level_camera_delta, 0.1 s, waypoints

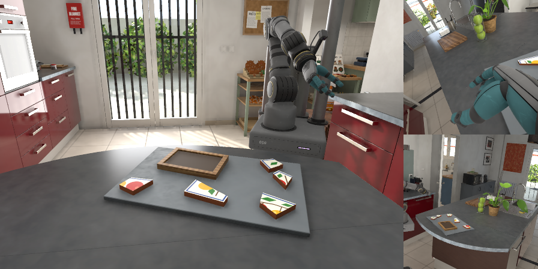R 367 137 738, 73 50 -46, -64 27 -72, 37, tips 13 5 105, 12 74 106, 5 36 62. Base. Camera 401, 0 35 94, 100 -1 0

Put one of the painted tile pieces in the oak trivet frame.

R462546482502511513501t500500500i501500500m500501500 B500500500
